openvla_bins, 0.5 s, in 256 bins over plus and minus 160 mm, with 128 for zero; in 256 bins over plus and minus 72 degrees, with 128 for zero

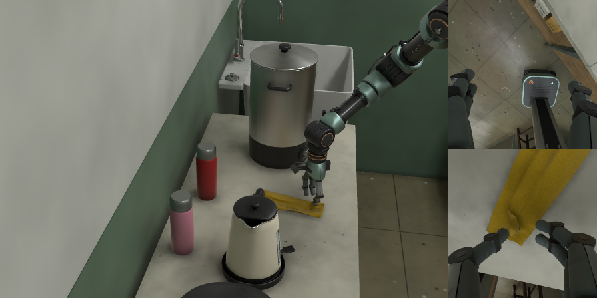R 290 155 1895, -1 84 53, -21 -52 83, 37, tips 0 -28 145, 12 26 146, -12 26 147. L 471 399 1163, 0 85 52, -57 -43 70, 126, tips 0 75 145, 12 -74 147, -12 -74 147. Camera 1161, 0 -85 -52

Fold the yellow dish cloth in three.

129 119 123 128 128 128 77 128 128 128 128 128 128 128 128 128 128 128 128 128 128 128 255 128 128 128 128 128 128 128 128 128
